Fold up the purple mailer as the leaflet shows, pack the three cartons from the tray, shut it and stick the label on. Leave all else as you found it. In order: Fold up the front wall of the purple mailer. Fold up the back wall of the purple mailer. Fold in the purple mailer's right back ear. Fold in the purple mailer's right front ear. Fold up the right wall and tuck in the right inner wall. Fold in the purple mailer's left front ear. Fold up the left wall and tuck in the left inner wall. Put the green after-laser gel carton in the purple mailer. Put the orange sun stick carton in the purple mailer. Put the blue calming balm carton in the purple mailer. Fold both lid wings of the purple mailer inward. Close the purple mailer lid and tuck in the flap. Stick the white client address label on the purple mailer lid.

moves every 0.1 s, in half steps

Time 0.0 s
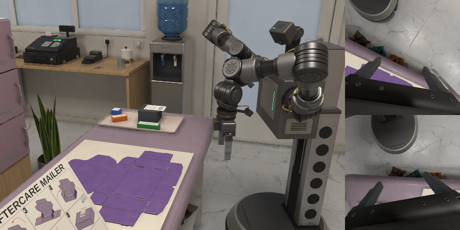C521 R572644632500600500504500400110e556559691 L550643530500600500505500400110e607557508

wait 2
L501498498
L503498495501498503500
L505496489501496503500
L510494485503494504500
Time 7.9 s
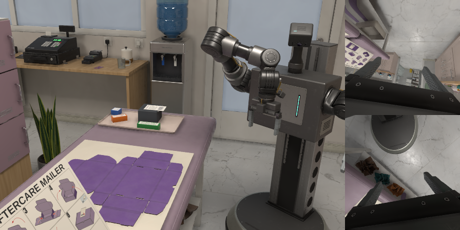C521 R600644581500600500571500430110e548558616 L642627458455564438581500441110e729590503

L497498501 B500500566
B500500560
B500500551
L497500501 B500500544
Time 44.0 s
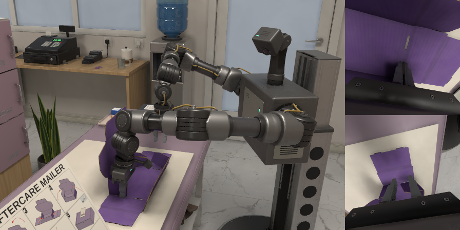C521 R491662593497599486598500478025e503582660 L459684519492600502476500403003e518602493

R487512611526496492500e521462534
R490528601523496493500e517472521
R491560571518496495500e501502512
R491580538e487530500
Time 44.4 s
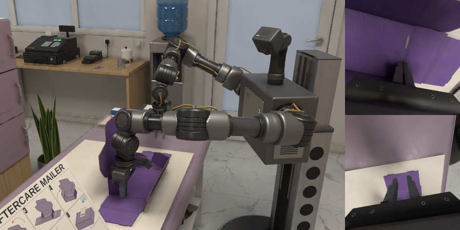C521 R490669610500600499598500481025e507577666 L459684519492600502476500403003e518602493

R494568513505500498500
hold
hold
hold
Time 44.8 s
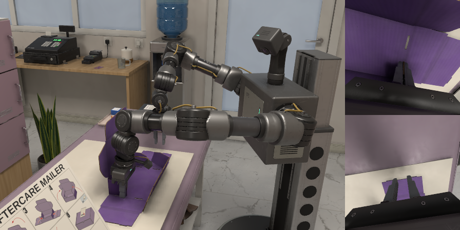C521 R490675611500600500598500481025e504582665 L459684519492600502476500403003e518602493

hold
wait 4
R487536498
R483564499500498500500
R484564497
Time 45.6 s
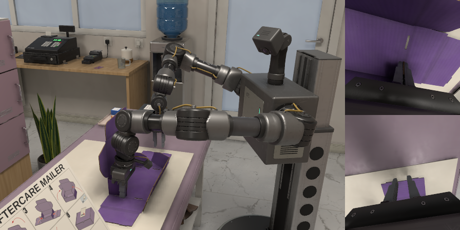C521 R488680611500600500598500481025e503585664 L459684519492600502476500403003e518602493

R490538493
R492516485
R491508482
R492504485
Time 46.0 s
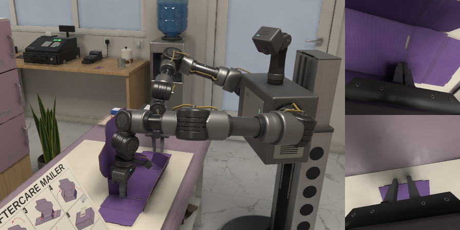C521 R488685610500600501598500481024e501589662 L459684519492600502476500403003e518602493

R492502485499500502500
R491500487501498516500
R491496487505498531500
R491492487507498541500
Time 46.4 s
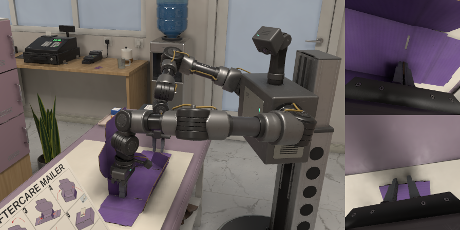C521 R487684610491599504598510481025e502587660 L459684519492600502475500403003e518602493

R491492487505500540500e505474456
R492496485501504527500
R494500484496510514500
R495502487494514504500
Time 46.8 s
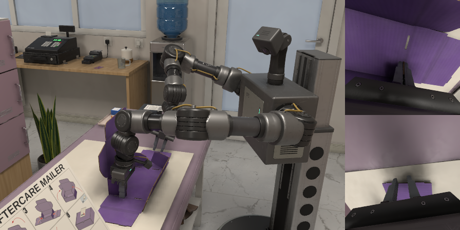C521 R487683609472596509593529478025e502584654 L459684519492600502475500403003e518602493

R494502488490516502500
R494496488478510505500
R493488486465504508500
R493476483458502509500
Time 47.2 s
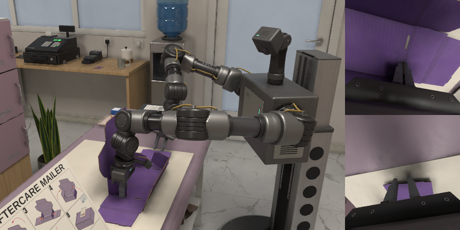C521 R488682609470595500591529469025e502585661 L459684518492600502475500403003e518602493

R492470480456502508500
R490466475455502507500
R490466471456500504500
R488468465459494498500
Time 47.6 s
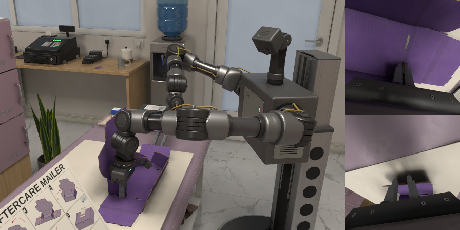C521 R487675606465590474589523461024e506588680 L459684518492600502475500403003e518602493

R484472459461490493500
R482492458470488493500e511540547
R483520461478488494500e500546524 L498528504
R485544462486488496500e490550506
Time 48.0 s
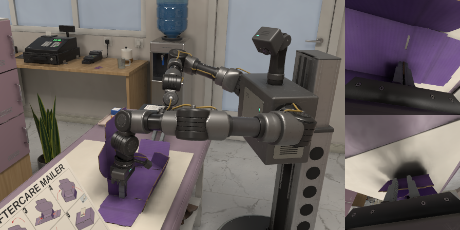C521 R485673599472584453593511464025e509596690 L459684518492600502475500403003e518602493

R486550465490488498500e486546491
R485530457499492497500e480520464
R486506456509496495500e476488442
R485480457519498493500e478452416
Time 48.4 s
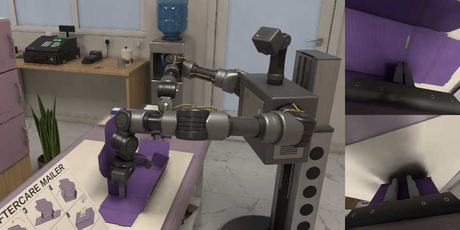C521 R483678592477584451595509470025e505600684 L459684518493600502476500403003e518602493

R487468458528500493517e481432396
R493468455534500494500
R503476451537502496539 L499530502
R510480456537504502500
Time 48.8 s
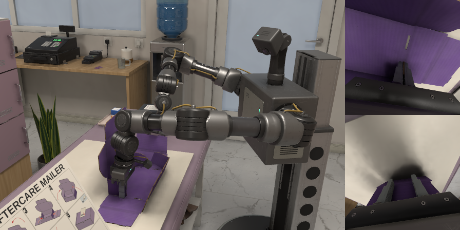C521 R483672584480593469595511472055e502587663 L459684518492600502476500403003e518602493

R517484459534506507533
R522488462532504511500
R524490463532504511531
R524490463532504513500e533462374
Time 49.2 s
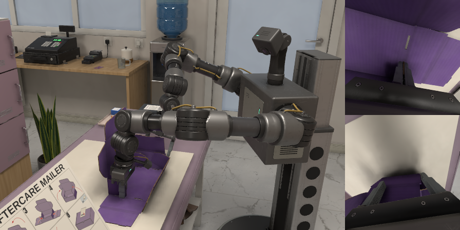C521 R487669577474596491594522473102e504579639 L459684518493600502476500403003e518602493

R522490464529502514500e545458377
R514492476520502509500
R502498490509500504500
hold
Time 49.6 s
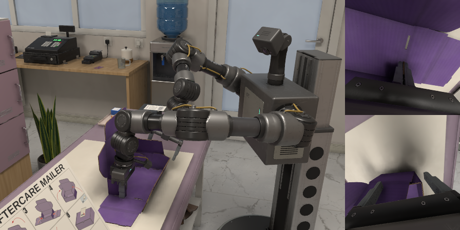C521 R491667572468595504591532475110e510573622 L459684518492600502476500403003e518602493

hold
hold
hold
hold
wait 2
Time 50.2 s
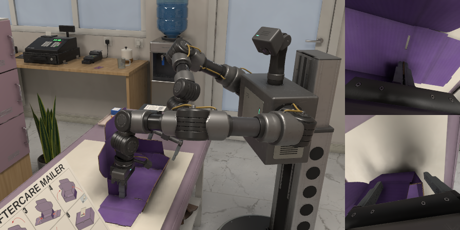C521 R491667572468595504591532475110e510573622 L459684518492600502476500403003e518602493

R478496481507500508490
R463488462511500514485
R458494444509500509500
R462506440502500496487
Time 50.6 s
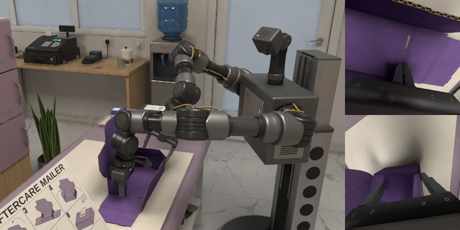C521 R486665565462592510589539477091e514573613 L459684518493600502476500403003e518602493

R470520446496500480500
R478524452492500470496
R486528460490498464500
R490530469491498463500
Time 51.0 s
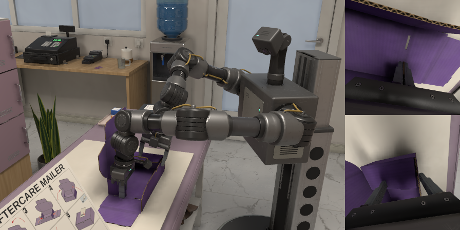C521 R483669556481598505595520476086e513580608 L459684518493600502476500403003e518602493

R494536484494500462500
R496544498497502463500
R499552515503500475500
R502552528506500487500
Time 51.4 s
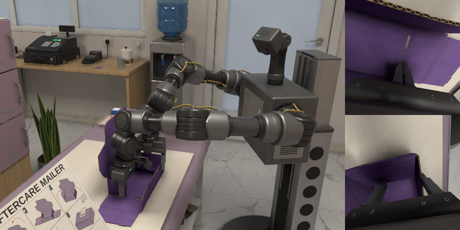C521 R483676557501600504597500475087e510588606 L459684518493600502476500403003e518602493

R505542540506500496500e484510524
R505530545
R505512540 L500528500
R504504533 L499528497e497510505
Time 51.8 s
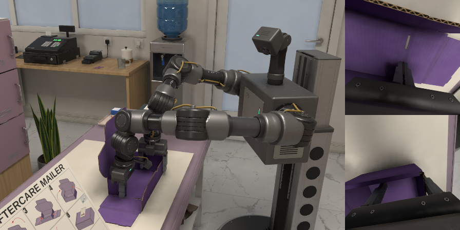C521 R485680562501600505597500477086e507589612 L459684519493600502476500403003e518602493

R503504537 L499528493e497506505
R504506544 L497528492e497506505
R504510553 L496528489e498508504
R505512555 L497530488e499508502
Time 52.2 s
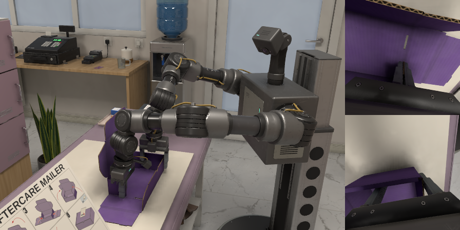C521 R485679566499600503598501480087e506587618 L459684519493600502474500403003e517601495

R504520544 Le499514497
R502530532 L495530487
R501536527 L495530487
R500544524 L496528485
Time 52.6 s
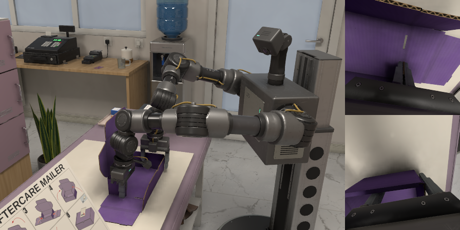C521 R486680568498600503598502480087e505587620 L459684519493600502473500404003e517600495

R500546524
R500542524 L495528487
R497530512 L497528492
R495514502 L500528500
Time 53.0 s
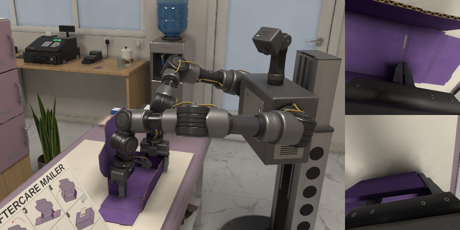C521 R486684567499600505598502479086e505590618 L459684519493600502473500404003e518600495

R494508499 L499528502
hold
R498504499
hold
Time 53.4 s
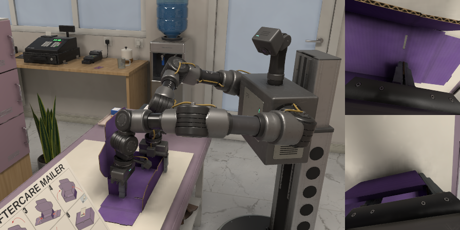C521 R485684567501600506597500476087e505591616 L459684519493600502474500404003e518600494

hold
R496496498501502494500 L499520502
R497490496500502491500 L497512501501498498500
R495490497499500493500 L497504501500500500500
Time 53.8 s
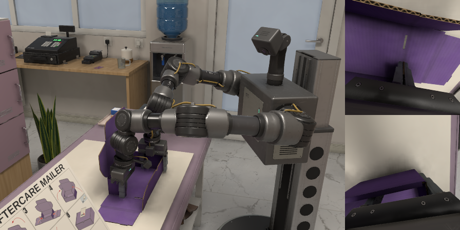C521 R485683567505600506597497475086e505591616 L459684519493600502474500404003e518600494

R498496499 L497498501
R501500512 L501496512
R508500526 L506496525
R511500543 L513498544
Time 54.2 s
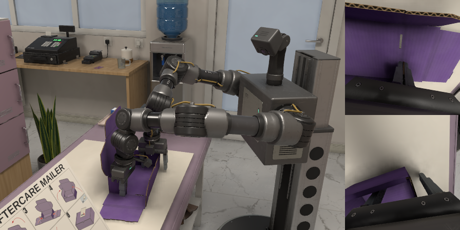C521 R486682570506600506597496475086e505590618 L459684522493600501474500404003e518599495

R514500555 L515500556
R516502561e488484563 L515500562
R517502561 L515500562
R517500561 L516500563e494488535
